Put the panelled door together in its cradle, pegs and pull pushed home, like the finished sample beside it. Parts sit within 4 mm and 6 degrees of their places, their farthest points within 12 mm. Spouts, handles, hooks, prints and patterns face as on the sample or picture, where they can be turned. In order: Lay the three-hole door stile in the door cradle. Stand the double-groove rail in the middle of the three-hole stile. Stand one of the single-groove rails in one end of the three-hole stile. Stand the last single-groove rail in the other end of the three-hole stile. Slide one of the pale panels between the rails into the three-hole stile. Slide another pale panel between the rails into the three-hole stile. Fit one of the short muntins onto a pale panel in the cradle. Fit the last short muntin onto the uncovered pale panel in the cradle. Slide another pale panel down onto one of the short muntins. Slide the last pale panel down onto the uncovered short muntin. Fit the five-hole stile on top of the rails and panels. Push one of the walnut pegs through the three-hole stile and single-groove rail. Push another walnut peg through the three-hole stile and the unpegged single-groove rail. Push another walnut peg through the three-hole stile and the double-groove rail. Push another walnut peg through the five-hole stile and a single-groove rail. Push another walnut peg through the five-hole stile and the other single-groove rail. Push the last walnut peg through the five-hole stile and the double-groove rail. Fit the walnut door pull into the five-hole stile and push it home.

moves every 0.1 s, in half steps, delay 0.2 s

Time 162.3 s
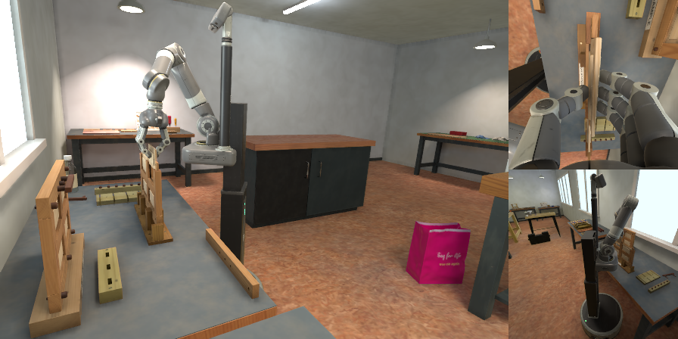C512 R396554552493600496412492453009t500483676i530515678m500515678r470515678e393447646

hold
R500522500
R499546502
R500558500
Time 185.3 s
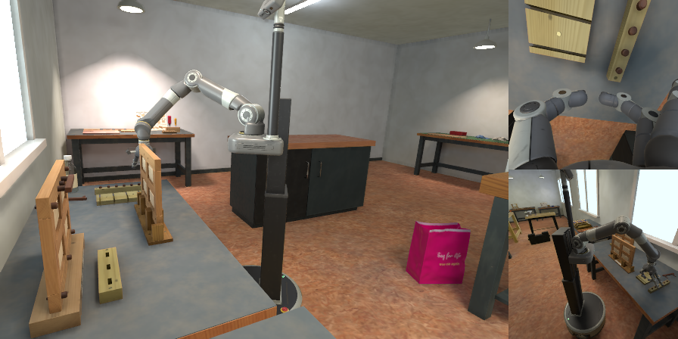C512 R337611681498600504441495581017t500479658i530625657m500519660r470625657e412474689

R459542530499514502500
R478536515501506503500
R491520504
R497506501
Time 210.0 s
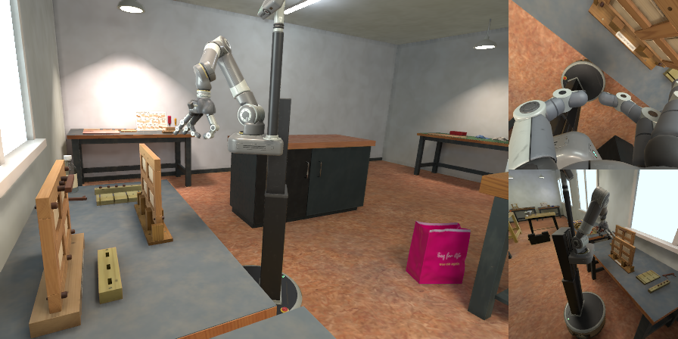C512 R443539580498600498411499545017t500479657i530625657m500519660r470625657e446433673

hold
hold
B500500497
B500500490
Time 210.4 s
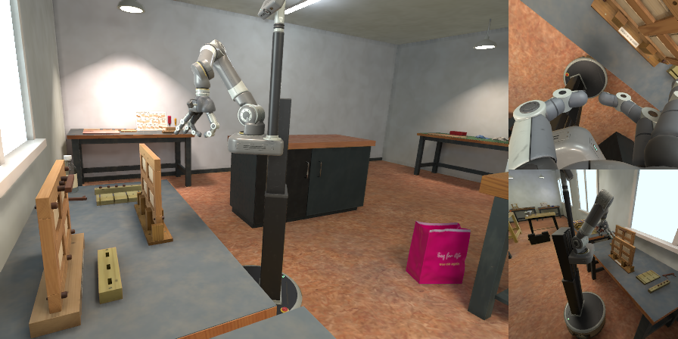C512 R443539580501600499411501545017t500479657i530625657m500519660r470625657e442436674

B500500480
R499500502 B500500470
B500500461
B500500453
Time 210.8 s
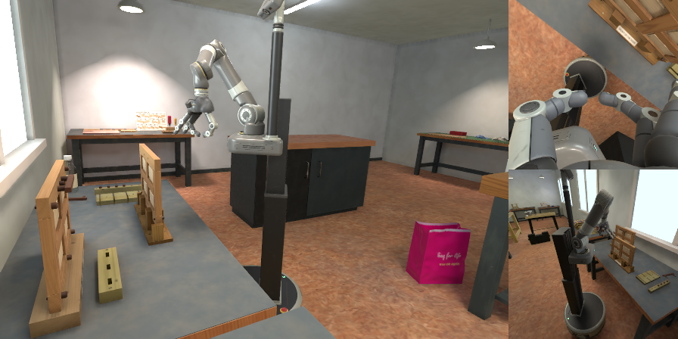C512 R441539582501600499412501548017t500479657i530625657m500519660r470625657e443436676

R499500502 B500500446
B500500439
B500500433
B500500429
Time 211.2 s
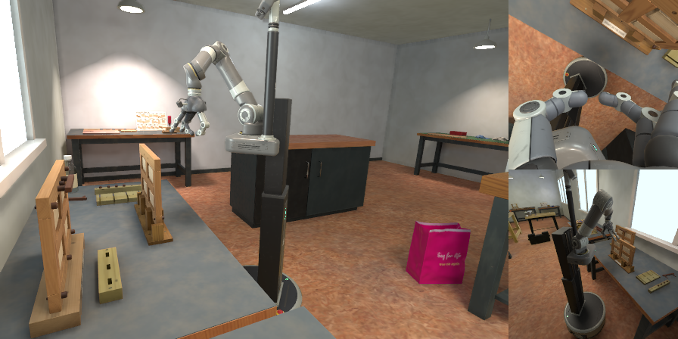C512 R431539593501600499420501560017t500479657i530625657m500519660r470625657e446436685

B500500425
B500500423
B500500422
B500500422
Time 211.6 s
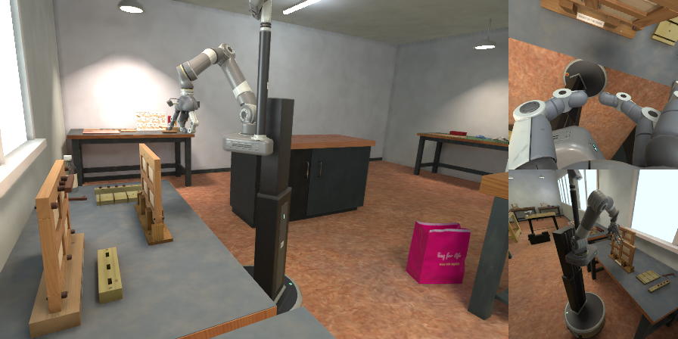C512 R418539612501600499435501576017t500479657i530625657m500519660r470625657e453436699

B500500423
B500500426
B500500430
B500500435
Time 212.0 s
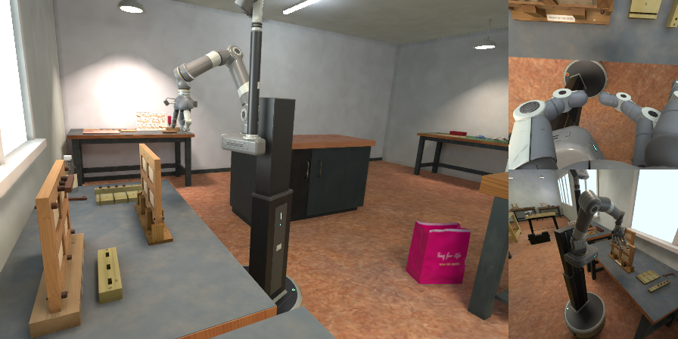C512 R410539635500600499455501589017t500479657i530625657m500519660r470625657e464436711

B500500441
B500500447
B500500455
B500500464
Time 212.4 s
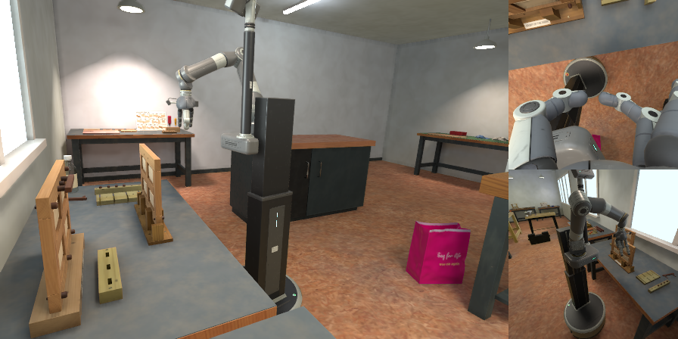C512 R407539656500600499474501597017t500479657i530625657m500519660r470625657e476436719

B500500474
B500500483
R499498497 B500500492
B504500498
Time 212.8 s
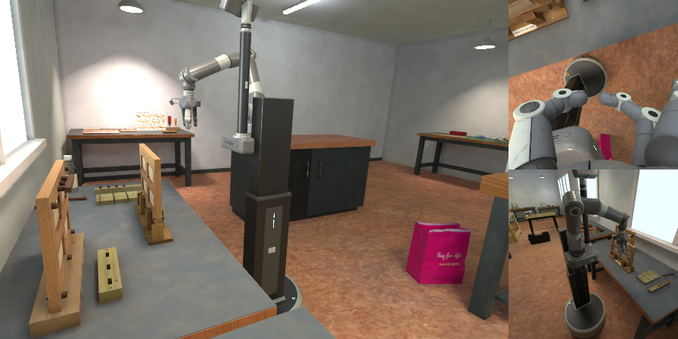C512 R408539668500600499486501599017t500479657i530625657m500519660r470625657e483436723

R501500498 B512500501
B521500501
B531500500
B540500500
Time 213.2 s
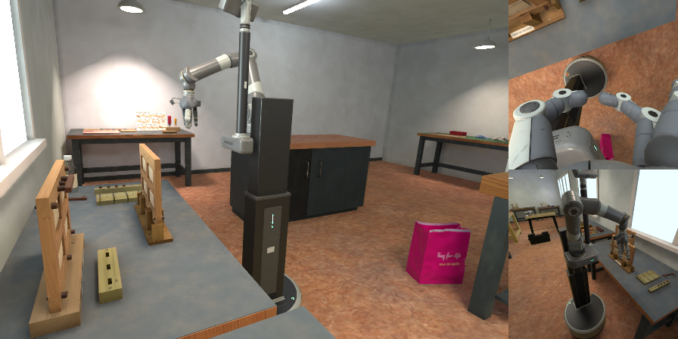C512 R407538671500600499487501599017t500479657i530625657m500519660r470625657e483436725

B547500500
B553500500
B558500500
B563500500
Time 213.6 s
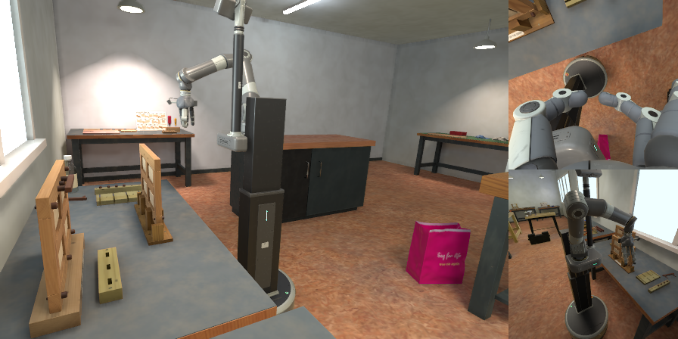C512 R398539686500600499487501599017t500479657i530625657m500519660r470625657e474436739

B566500500
B567500500
B566500500
B564500500
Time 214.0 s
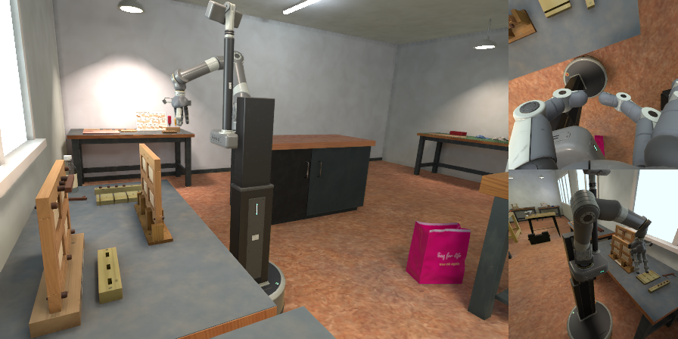C512 R384539710500600499487501599017t500479657i530625657m500519660r470625657e460436763

B561500500
B557500500
B551500500
B544500500
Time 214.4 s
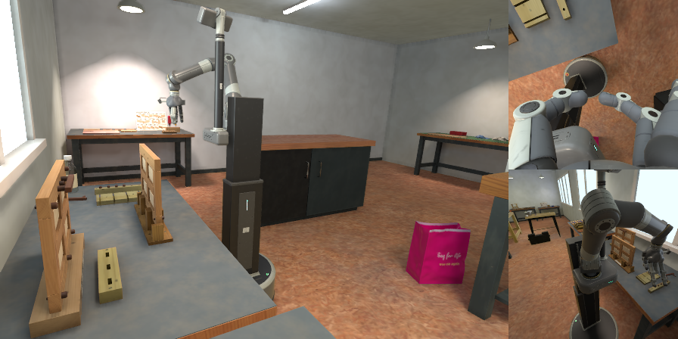C512 R369539734500600499487501599017t500479657i530625657m500519660r470625657e445436788

B536500500
B528500500
B518500500
B508500500
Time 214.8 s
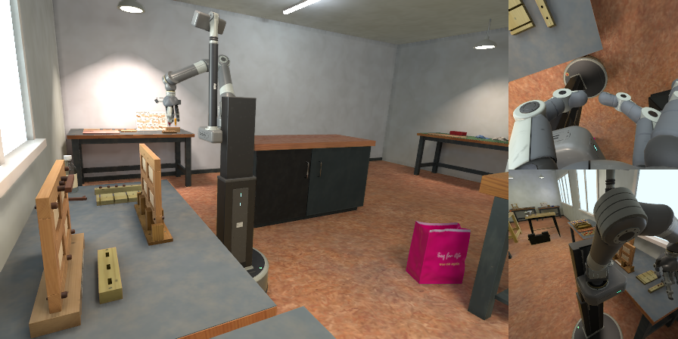C512 R358539752500600499487501599017t500479657i530625657m500519660r470625657e435436805

B502500503
B500500511
B500500521
B500500531
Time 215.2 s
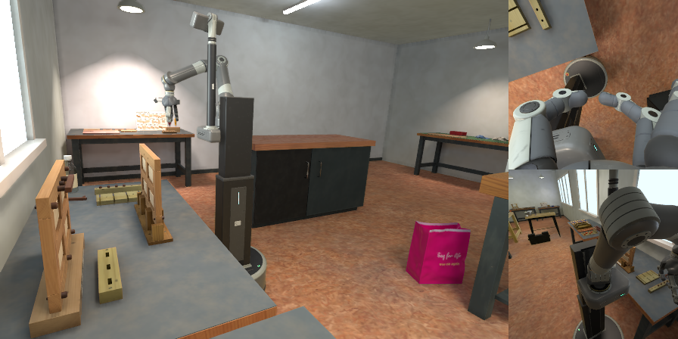C512 R356539756500600499487501599017t500479657i530625657m500519660r470625657e432436809

R499500497 B500500540
B500500549
B500500556
B500500563
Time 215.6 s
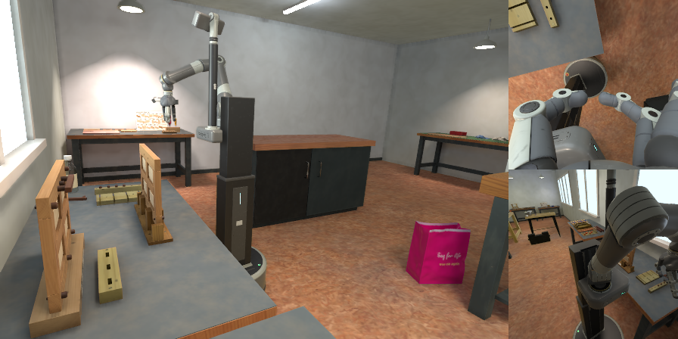C512 R355539746500600499478501598017t500479657i530625657m500519660r470625657e426436807

B500500568
B500500572
R501500498 B500500576
B500500578
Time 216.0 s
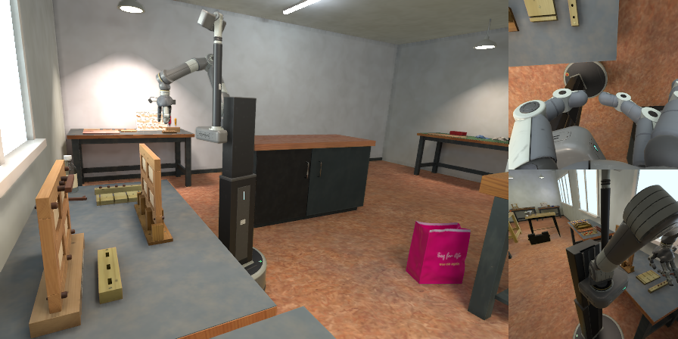C512 R357539726500600499460501591017t500479657i530625657m500519660r470625657e415436799

B500500578
B500500577
B500500575
B500500572
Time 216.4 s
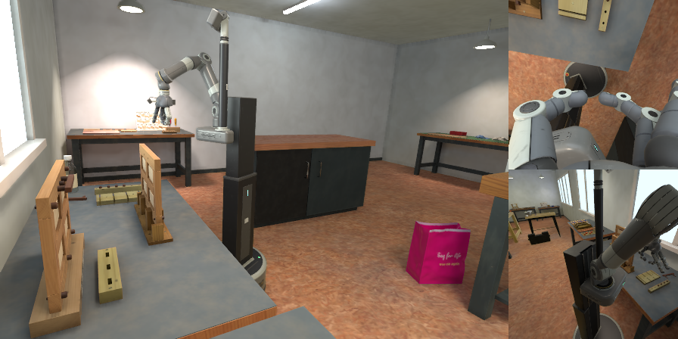C512 R364539703500600499439501579017t500479657i530625657m500519660r470625657e403436787

B500500568
B500500562
B500500555
R499500502 B500500548
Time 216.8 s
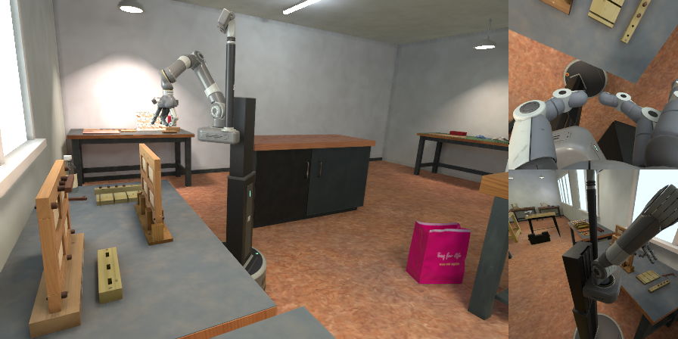C512 R376539683501600499423501563017t500479657i530625657m500519660r470625657e395436774

B500500539
B500500530
B500500520
R499498502 B500500511
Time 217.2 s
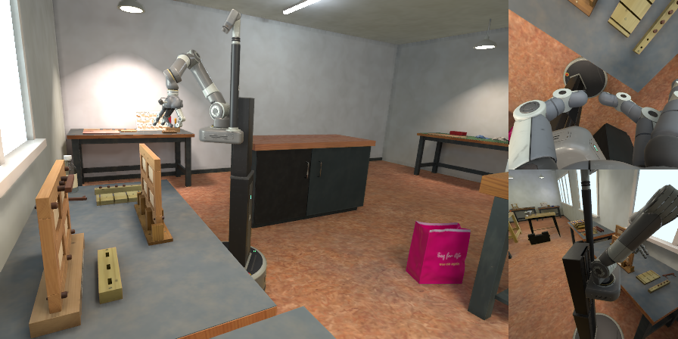C512 R386539671501600499414501551017t500479657i530625657m500519660r470625657e391436764

R498500504
R499500502
hold
hold
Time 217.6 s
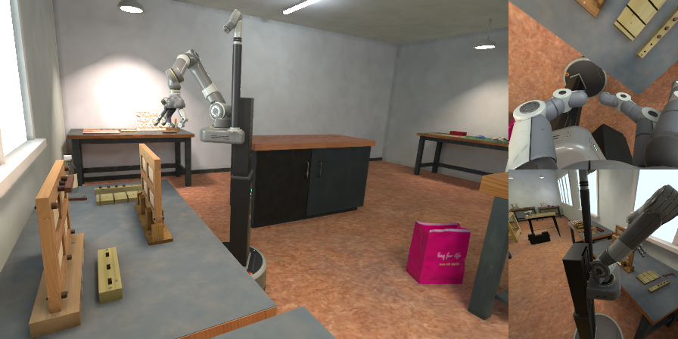C512 R389539668501600499412501547017t500479657i530625657m500519660r470625657e390436762

hold
R500504500
R500516500e500518500
R500534500e502536501
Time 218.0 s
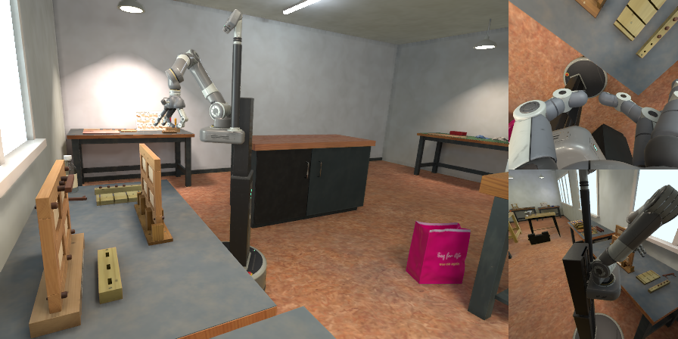C512 R389539668501600499412501548017t500479657i530625657m500519660r470625657e390436762

R500546500e500544500
R500550500e496544498
R500550500e496542498
R500542500e500540500
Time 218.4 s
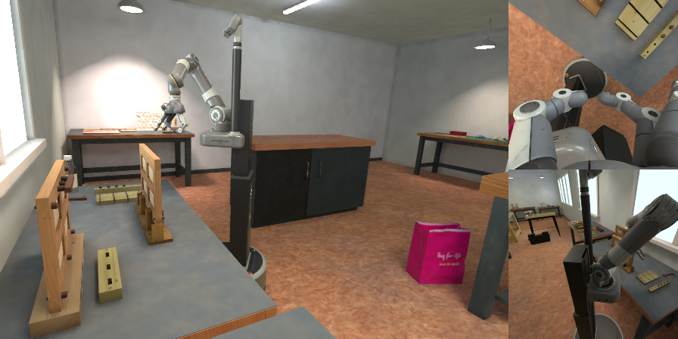C512 R389547668501600499412501548017t500479657i530625657m500519660r470625657e390442762

R500532500e503538504
R499518502e506532506
hold
hold
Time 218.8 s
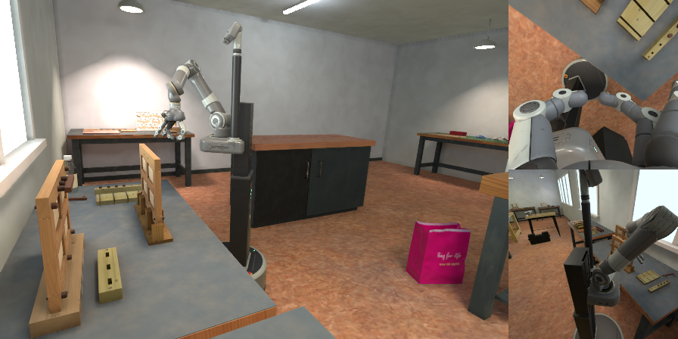C512 R389556668501600499412501548017t500479657i530625657m500519660r470625657e390452761

hold
hold
hold
R480516503500504500500m500501500e469522503
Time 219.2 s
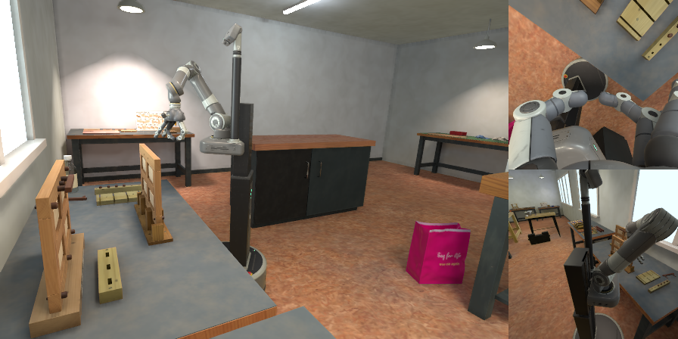C512 R389556668501600499412501548017t500479657i530625657m500519660r470625657e391453762

R458534507500508500500e452534504
R436550509502512501500e460530499
R425558509501516503500
R420562509501516503500
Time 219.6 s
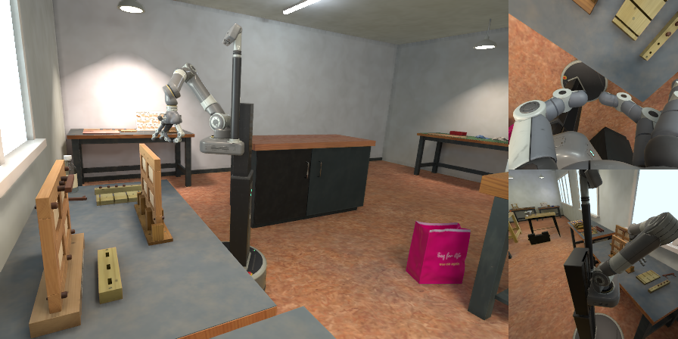C512 R382561669501600500414501551017t500479657i530625657m500519660r470625657e385457762

R414564512501516503500
R413564514501518503500
R416564511501518503500
R415564511500518504500
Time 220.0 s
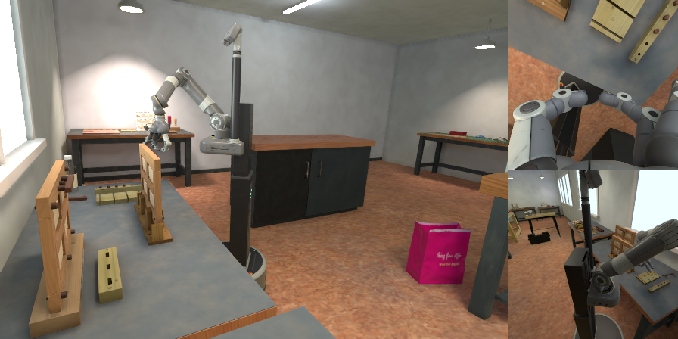C512 R364575672500600501421499562018t500479657i530625657m500520660r470625657e376464761

R414564512500516504500
R414562512500516504500e460550494
R414562512500518504500
R415564511501518503500
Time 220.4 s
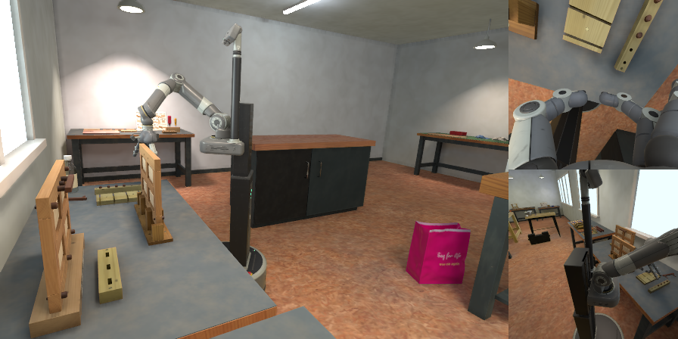C512 R345590674500600502430498571018t500479657i530625657m500520660r470625657e367474758

R413564510501518503500
R415566511500516504500
R415566513502516505500
R419562511500516504500
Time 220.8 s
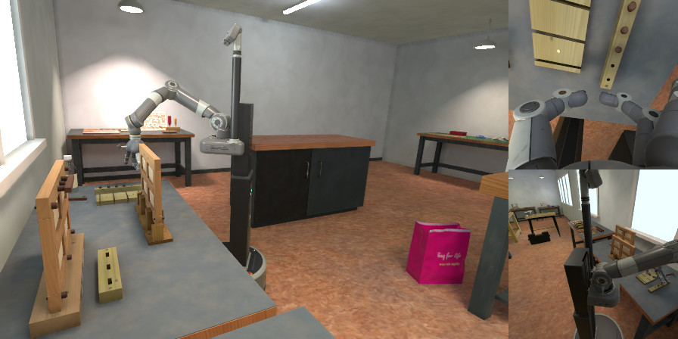C512 R326605677499600504440497580018t500479657i530625657m500520660r470625657e359486756

R425558509500516504500
R446550507501512503500e481550490
R469538503
R486520501
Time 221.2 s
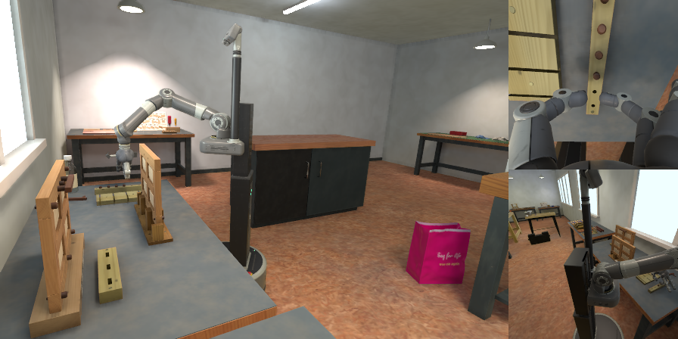C512 R309619679498600505450495586018t500479657i530625657m500520660r470625657e352499752

hold
hold
hold
hold
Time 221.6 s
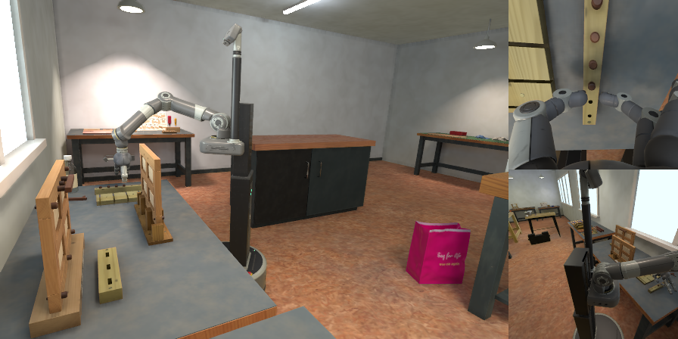C512 R307623680498600505451495587018t500479657i530625657m500520660r470625657e350504751

R498498499
hold
hold
hold
R501516498500502500500
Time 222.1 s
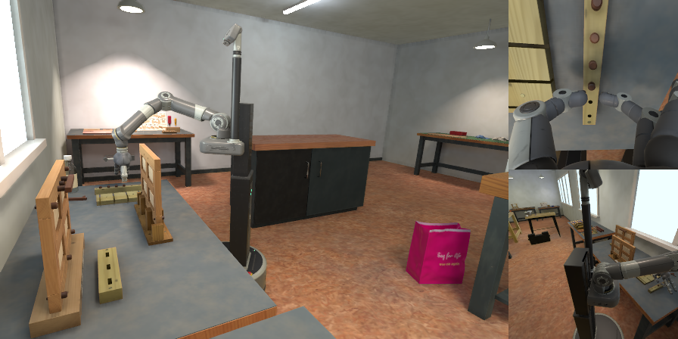C512 R307622680498600505451495587018t500479657i530625657m500520660r470625657e350504751

R503530499499504502500t500504500m500496500
R502534501t500505500m500495500
R500528500m500495500
R499516502500500500500t500504500m500495500
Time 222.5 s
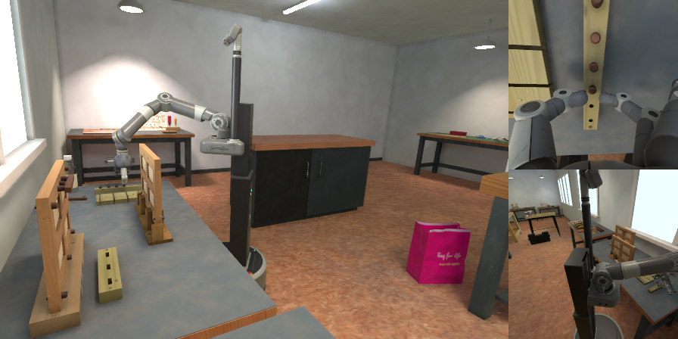C512 R307627679497600505452495588015t500480657i530625657m500518660r470625657e350506750

Rm500495500
Rt500499500m500499500
Rt500501499i500498502m500496498r500497502
Rt500501498i500493506m500496497r500494505
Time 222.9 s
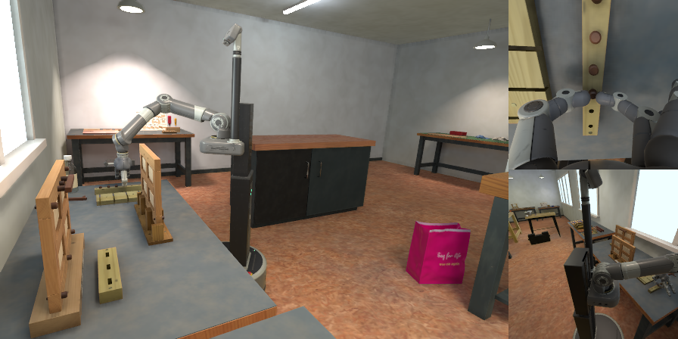C512 R307629680497600505452495588008t500483658i530625657m500514661r470625657e349508750

Rt500503498m500495497r500493506
Rt500504498i500493506r500493506
Ri500493505m500494497r500492506
Rt500505498i500493505m500493497r500492506
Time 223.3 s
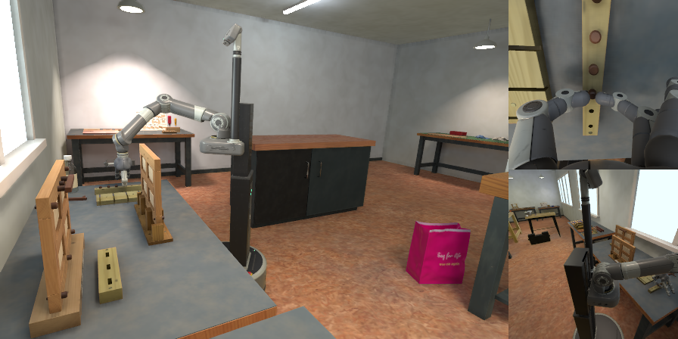C512 R307630680497600504452495588008t500483657i530619662m500513660r470619662e349508750

R500498500r500492505
R500492500t500506497i500492505m500492496r500492505
R500482500i500492505m500490495r500493504
R500470500t500506497i500492505r500492505
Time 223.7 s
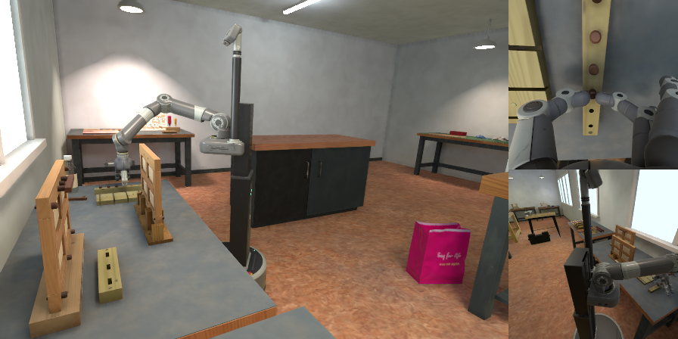C512 R307629680497600504452495588007t500483658i530612667m500514660r470609669e349508750

R501462498i500492504r500492504
R507462495499498502500
R519466490499498506500i500495503r500495502
R541476475499496515500i500495502r500496502
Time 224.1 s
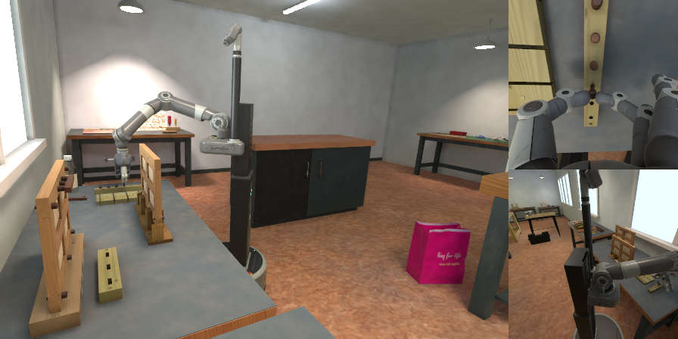C512 R307622679497600504452495588007t500483658i530601673m500513660r470600674e350504751

R563486459497492523500e521446475
R581494448495488529500e524444461
R588498443496488532500e528444440
R591498442495490534500e532450424
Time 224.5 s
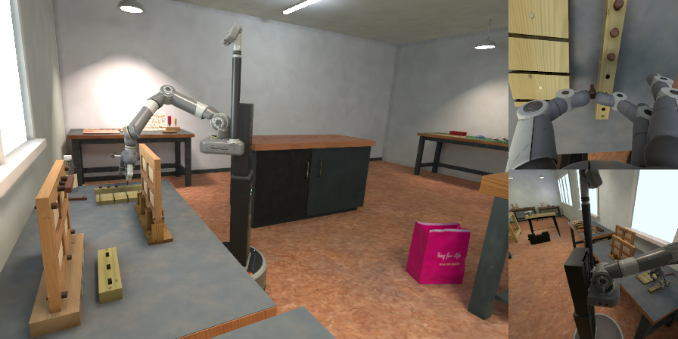C512 R317618672483598502449490586007t500483658i530595676m500513660r470596676e354494748

R592498440495490534500e531464414
R590498439494488531500e528480411
R587498440494488531500e527494403
R587500440495490534500e529508393
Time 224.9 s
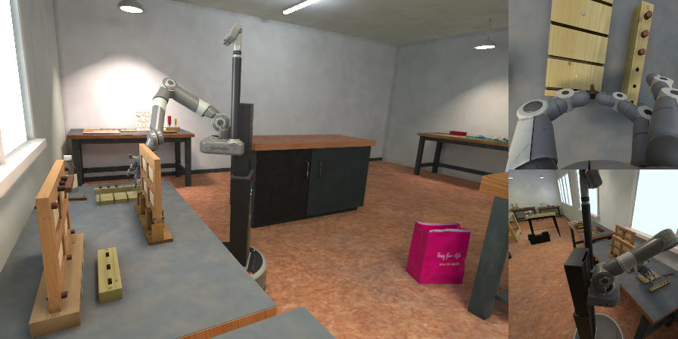C512 R337617659458591496446479581007t500483658i530595676m500513660r470595676e361484732

R588500439495490534500e535518385
R585502439494490533500e544526381
R581502439494490533500e552532378
R579502438496490532500e564538378
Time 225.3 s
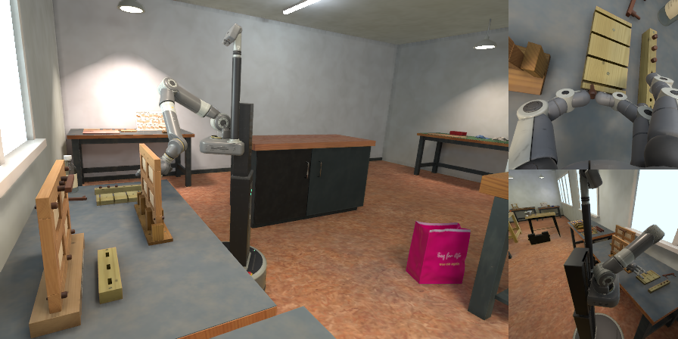C512 R356617645438577488445468577007t500483658i530595676m500513660r470595676e368485709

R580502436496490532500e578542381
R579504434495490534500e589548387
R578504431495488534500e598552394
R576502427495488534500e606554405
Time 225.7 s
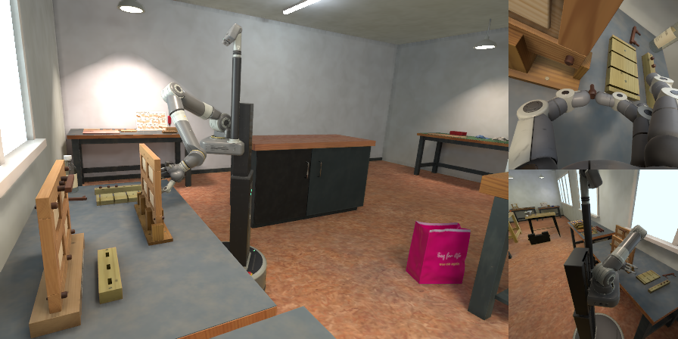C512 R374617631422559479448458574007t500483658i530595676m500513660r470595676e382493683

R572502425494488533500e607556420
R568504421494488533500e605564432
R561504417494488536500e601570443
R552504412494488536500e595572456
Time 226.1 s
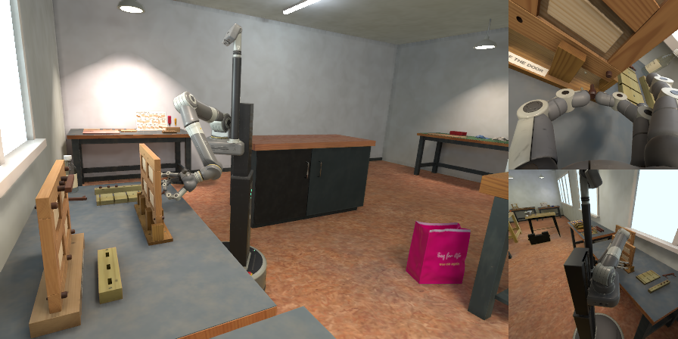C512 R390617614412537469453448572007t500483658i530595676m500513660r470595676e404505662

R544504410494488533500e583572468
R529504413494488531500e562574479
R515504415495488529500e543574487
R494502431497490523500e522560494
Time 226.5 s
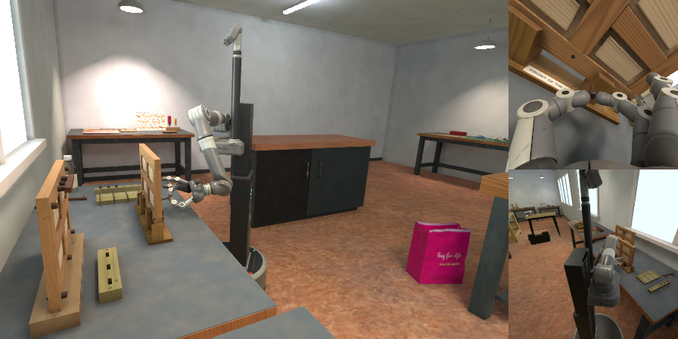C512 R401617594409511461462440570007t500483658i530595676m500513660r470595676e426521651

R482500454498494512500e499534497
R483498477500496504500e491514500
R490500493
R496500500500498500500
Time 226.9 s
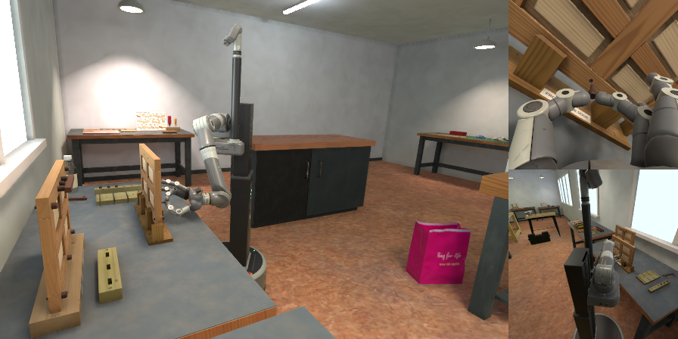C512 R401618581410497457468436570007t500483658i530595676m500513660r470595676e432534649

hold
hold
R492500498
R484502491
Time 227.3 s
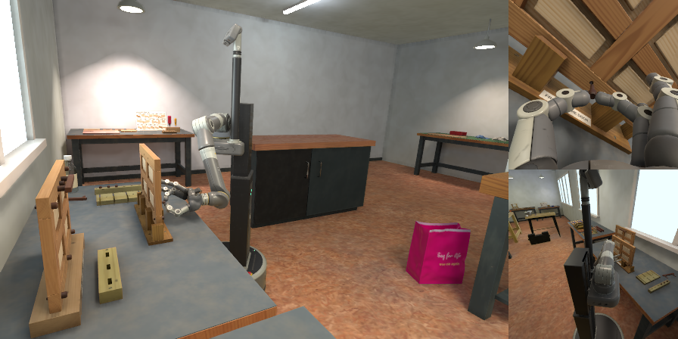C512 R400617580411496455468436570007t500483658i530595676m500513660r470595676e431534649

R483500493
R489500496
R490500497
R490500497
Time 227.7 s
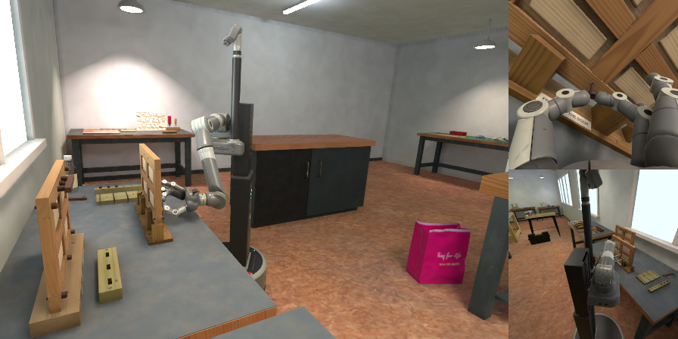C512 R397618578411496456468436570007t500483658i530595676m500513660r470595676e430535650

R490498497
hold
Rt500507496i500499501m500491496
hold
